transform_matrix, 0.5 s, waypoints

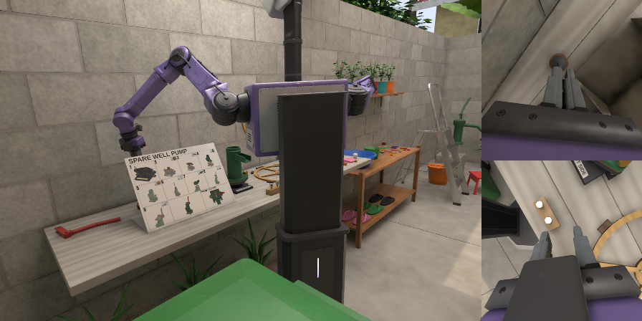R 381 -57 959, -11 49 -87, 98 21 0, 36. L 325 617 1013, 23 -12 -97, -48 -88 -1, 8. Base. Camera -929 364 1282, 96 -16 -23, -17 -98 -5
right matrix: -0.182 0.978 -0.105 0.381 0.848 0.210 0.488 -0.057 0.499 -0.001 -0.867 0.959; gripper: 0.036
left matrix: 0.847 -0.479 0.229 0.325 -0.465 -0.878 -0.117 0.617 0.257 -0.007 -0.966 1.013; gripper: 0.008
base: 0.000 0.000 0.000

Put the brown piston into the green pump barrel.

right matrix: -0.182 0.978 -0.105 0.381 0.848 0.210 0.488 -0.057 0.499 0.000 -0.867 0.959
left matrix: 0.840 -0.493 0.228 0.325 -0.478 -0.870 -0.119 0.616 0.257 -0.009 -0.966 1.024; gripper: 0.000
